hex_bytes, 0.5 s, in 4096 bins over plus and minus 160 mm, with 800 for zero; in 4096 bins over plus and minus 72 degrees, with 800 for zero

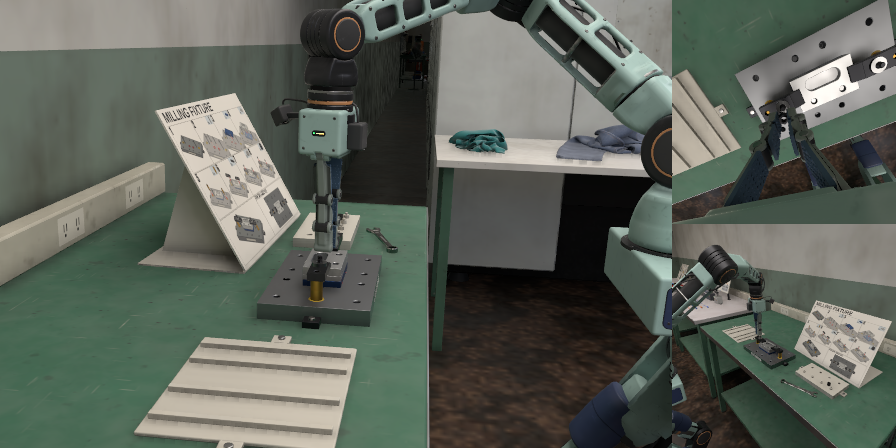R -6 275 1008, 0 100 0, 29 0 96, 12. Base. Camera 387, 1 25 97, 100 -3 0

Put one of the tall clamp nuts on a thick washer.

83780482B800800800FFF800800800
